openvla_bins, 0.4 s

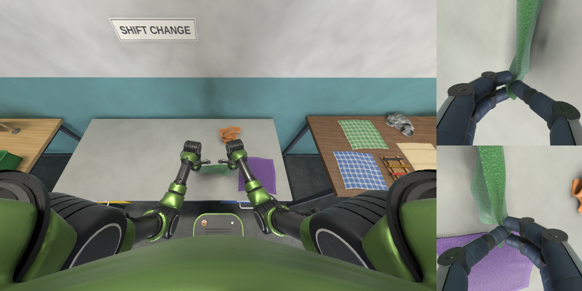R 84 124 951, 0 21 98, -2 -98 21, 0, tips 0 -10 143, 12 2 145, -12 1 145. L -129 129 949, 0 21 98, 3 98 -21, 0, tips 0 10 144, 12 -5 146, -12 -5 146. Base. Head 0 60. Camera 1822, 0 -50 -87

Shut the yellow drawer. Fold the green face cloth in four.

128 123 126 132 128 128 0 128 128 128 128 128 128 128 128 128 127 124 126 130 128 128 0 128 128 128 128 128 128 128 128 128 128 128 128 128 128
